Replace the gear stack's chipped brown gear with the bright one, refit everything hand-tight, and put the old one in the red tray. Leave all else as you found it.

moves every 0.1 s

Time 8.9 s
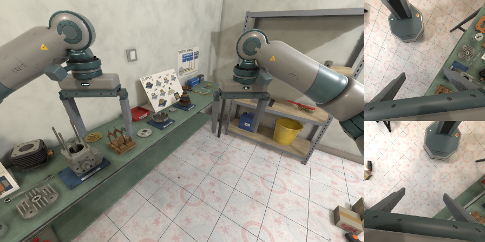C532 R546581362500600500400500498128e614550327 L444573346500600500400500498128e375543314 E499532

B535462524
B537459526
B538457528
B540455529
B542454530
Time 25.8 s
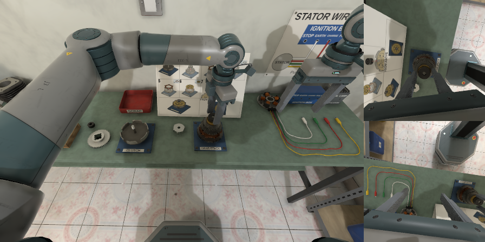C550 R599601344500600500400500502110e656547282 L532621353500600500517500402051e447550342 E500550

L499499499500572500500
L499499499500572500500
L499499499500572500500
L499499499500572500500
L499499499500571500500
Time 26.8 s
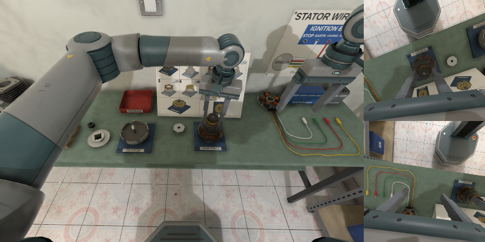C550 R599601344500600500400500502110e656547282 L532621352500600500406500534051e447552342 E500550

L499499499500572500500
L499499499500569500500
L499499499500558500500
L499499499500544500500
L499499499500526500500
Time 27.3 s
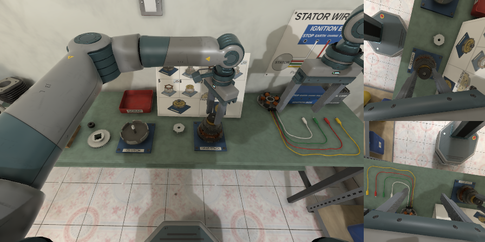C550 R599601344500600500400500502110e656547282 L532621353500600500464500593051e447552342 E500550

hold
L499499499500504500500
hold
hold
hold
L499499499501500500460
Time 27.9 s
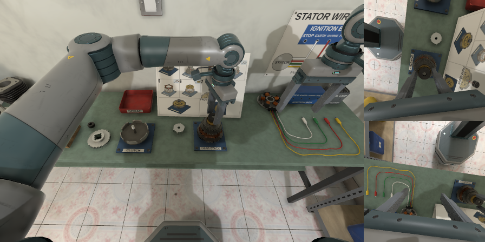C550 R599601344500600500400500502110e656547282 L532621353500600500470500596051e447552342 E500550

L499499499501500500460
L499499499500500500462
hold
L499498499500496500500
L499498499500488500500
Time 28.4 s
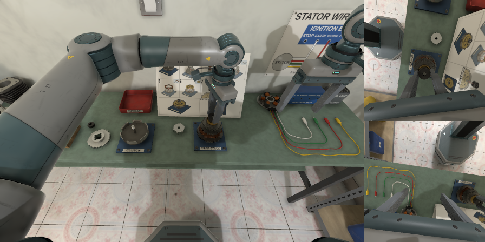C550 R599601344500600500400500502110e656547282 L532621353500600500468500595038e447552342 E500550

L499497499500472500500
L499497499500454500500
L499497499500439500500
L499497499500432500500
L499497499500429500500e503496500
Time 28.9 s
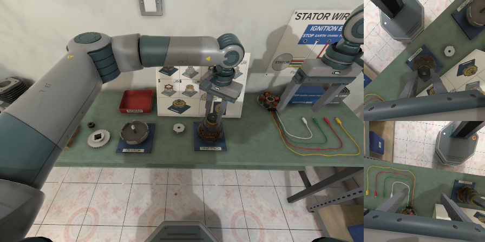C550 R599601343500600500400500502110e656547282 L532621352500600500413500549038e447552342 E500550

L499497499500428500500
L499497499500428500500
L499498499500428500500
L499498499500428500500
L498498499500428500500
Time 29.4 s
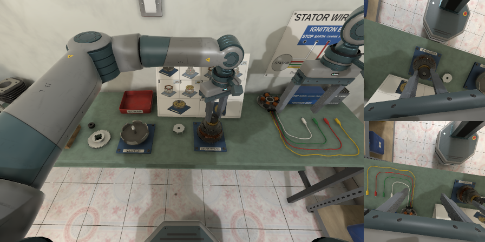C550 R599602343500600500400500502110e656548282 L532622352500600500414500449038e447552342 E500550

L498498499500428500500
L498498499500429500500
L498498499500429500500
L498498499500428500500
L498498499500428500500
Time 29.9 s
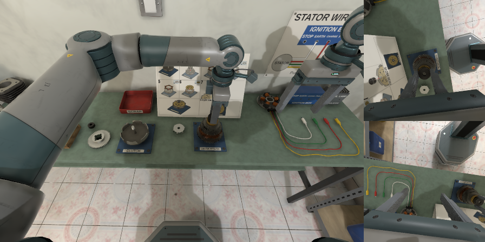C550 R599602343500600500400500502110e656548282 L532621353500600500501500400038e447551342 E500550

L498498498500428500500
L498498498500428500500e503496500
Re499502502 L498498498500428500500
L498498498500428500500
L498498498500428500500e502498500
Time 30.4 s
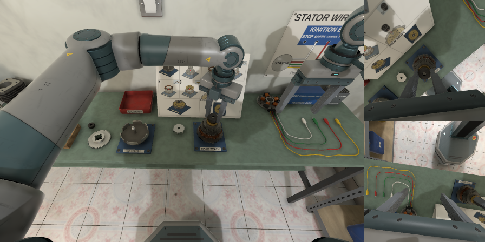C550 R599602343500600500400500502110e656548282 L532621353500600500587500451038e447550342 E500550

Re499503502 L498498498500428500500
L498498498500429500500e502494499
Re499505502 L498498498500429500500
L499498498500428500500
L499499498500428500500
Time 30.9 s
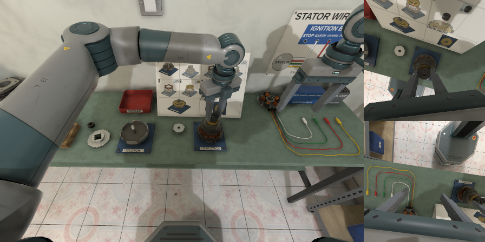C550 R599601343500600500400500502110e656548282 L532621353500600500586500550038e447547341 E500550

L499499498500428500500
L499499498500435500500
L499499498500448500500
L499499498500465500500
hold
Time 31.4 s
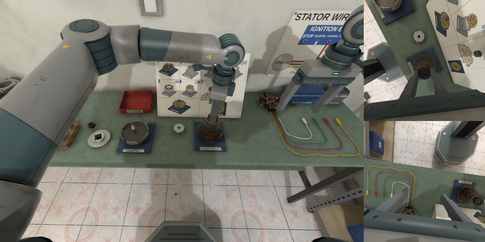C550 R599601343500600500400500502110e656548282 L532621353500600500525500597038e448545341 E500550

hold
L499499498500498500500
hold
hold
L499499498500500500514
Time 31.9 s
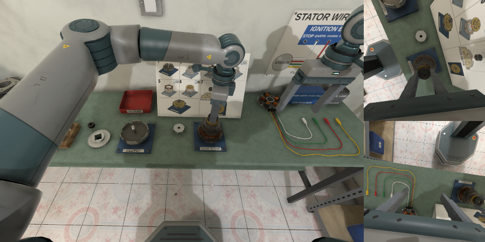C550 R599601343500600500400500502110e656548282 L532621353500600500522500598040e448545341 E500550

L499499498500500500513
hold
hold
L499499500500502499500
L499499499500509499500
L499499499500519500500
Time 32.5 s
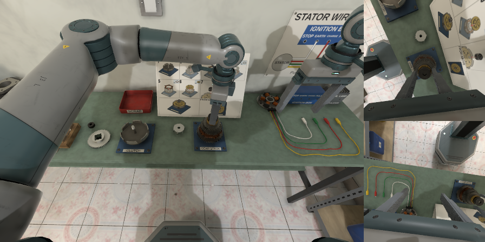C550 R599601344500600500400500502110e656548282 L532621353500600500524500597051e447546341 E500550

L499499499500537500500
L499499499500554500500
L499499499500565500500
L499499499500570500500
L499499499500571499500
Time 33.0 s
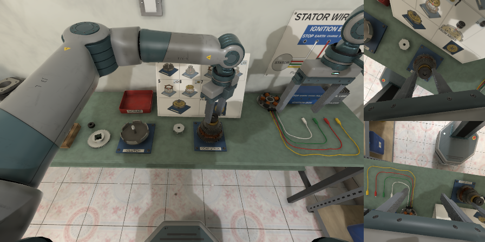C550 R599601344500600500400500502110e656548282 L532621353500600500583501555051e448547341 E500550

L499499499500572499500
L499499499500572499500
L499499499501572500500
L499499499501571500500
L499499499500571500500
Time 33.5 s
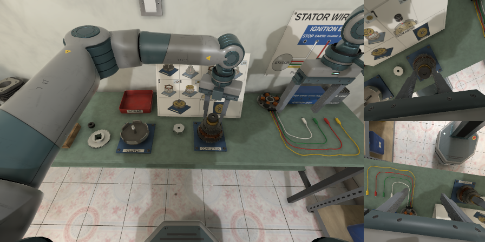C550 R599601344500600500400500502110e656548282 L532621352500600500590500456051e447549342 E500550

L499499499500572500500
L500499499500572500500
L500499499500572500500
L499499499500571500500
L499499499500571500500
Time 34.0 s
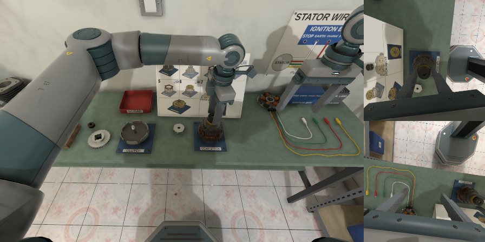C550 R599601344500600500400500502110e656548282 L532621353500600500507500400051e448550342 E500550

L498499499500572500500
L499499499500572500500
L499499499500572500500
L499499499500572500500
L499499499500572500500
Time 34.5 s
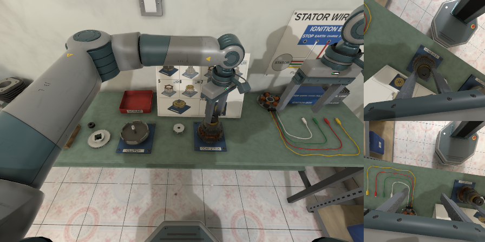C550 R599601344500600500400500502110e656548282 L532621352500600500417500444051e447551342 E500550

L499499499500571500500
L499499499500571500500
L499499499500571500500
L499499499500572500500
L499499499500572500500
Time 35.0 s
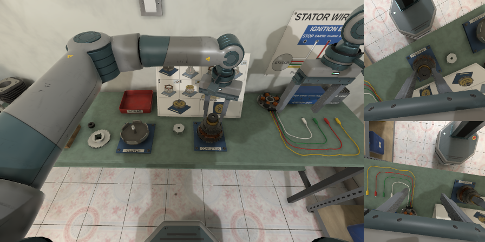C550 R599601344500600500400500502110e656548282 L532621352500600500410500543051e447552342 E500550

L499499499500570500500
L499499499500558500500
L499499499500544500500
L499499499501526500500
hold
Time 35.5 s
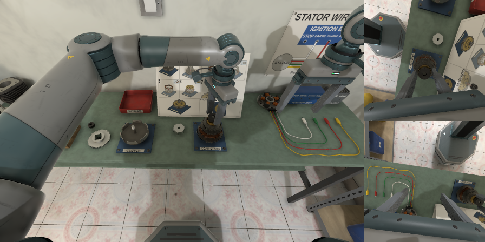C550 R599601344500600500400500502110e656548282 L532621352500600500467500594051e447552342 E500550

hold
L499499499500501500500
hold
hold
hold
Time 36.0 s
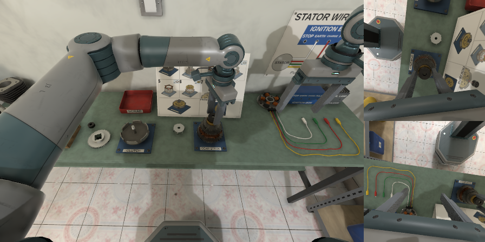C550 R599601344500600500400500502110e656548282 L532621352500600500471500596051e447552342 E500550

L499499499500500500460
L499499499500500500460
L499499499500500500460
L499499499500500500490
L499498499500495500490
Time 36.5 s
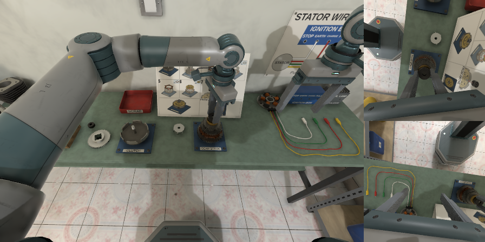C550 R599601343500600500400500502110e656548282 L532621353500600500470500596038e447552342 E500550

L499497499500488500490
L499497499500472500500
L499497499500454500500
L499497499500439500500
L499497499500432500500
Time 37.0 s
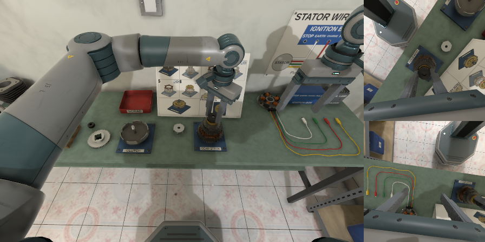C550 R599601343500600500400500502110e656548282 L532621352500600500424500565038e447552342 E500550

L499497499500429500500
L499497499500429500500
L499497499500428500500
L499497499500428500500
L499497499500428500500
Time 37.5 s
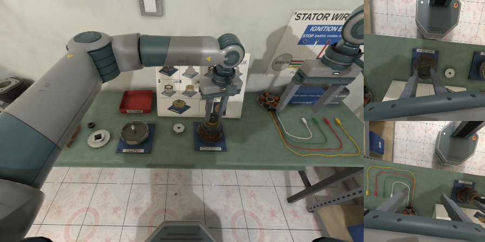C550 R599601343500600500400500502110e656548282 L532621352500600500405500468038e447552342 E500550

L498497499500428500500e503496500
L498497499500428500500
L498497499500428500500
L498498499500428500500
L498498499500428500500
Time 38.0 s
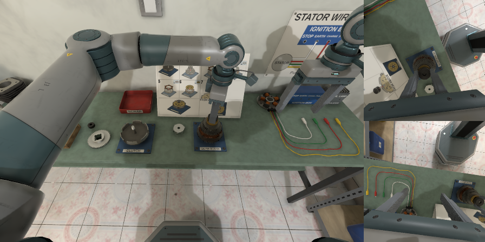C550 R599601343500600500400500502110e656548282 L532621353500600500480500402038e447551342 E500550

L498498499500428500500
L498498498500428500500
L498498498500428500500
L498498498500429500500
L498498498500429500500
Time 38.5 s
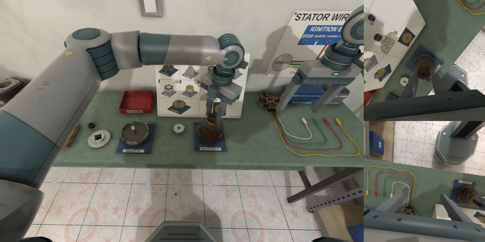C550 R599601343500600500400500502110e656548282 L532621353500600500575500434038e447550341 E500550

L498498498500428500500
L498498498500428500500
L498498498500428500500e503495500
Re499501502 L498498498500428500500
L499498498500428500500
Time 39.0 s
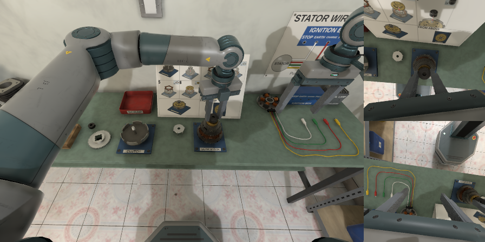C550 R599602343500600500400500502110e656548282 L532622353500600500595500532038e447549342 E500550

L499498498500428500500
L499498498500429500500e501493499
L499498498500436500500
L499498498500448500500
L499498498500465500500
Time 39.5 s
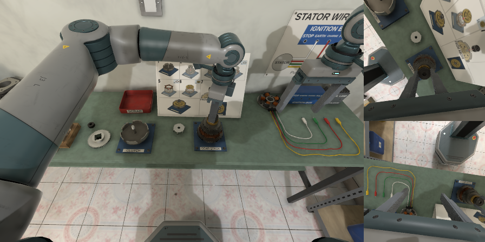C550 R599601343500600500400500502110e656548282 L532620353500600500533500595038e447546341 E500550

L499499498500481500500
hold
hold
hold
hold
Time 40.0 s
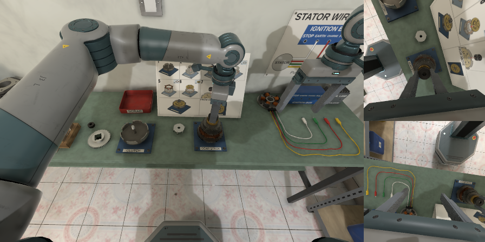C550 R599601343500600500400500502110e656548282 L532620353500600500522500598038e448545341 E500550

L499499498500500500515
L499499498500501500513
hold
hold
L499499500500504500500
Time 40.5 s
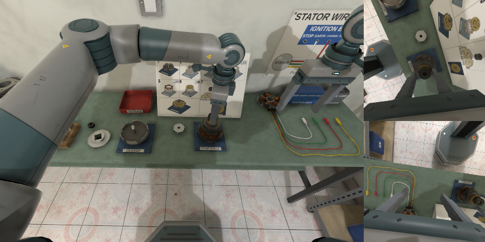C550 R599601344500600500400500502110e656548282 L532620352500600500523500597051e448545341 E500550

L499499499500512500500
L499499499500527500500
L499499499500546500500
L499499499500560500500
L499499499500568500500
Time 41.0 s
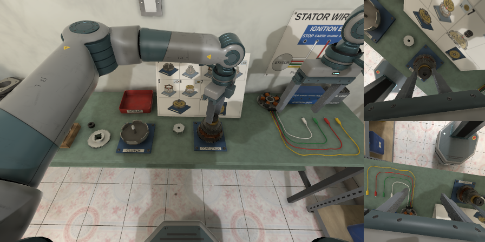C550 R599601344500600500400500502110e656548282 L532620353500600500570500571051e448546341 E500550

L499499499500571499500
L499499499500572499500
L499499499500572500500
L499499499500572500500
L499499499500572500500
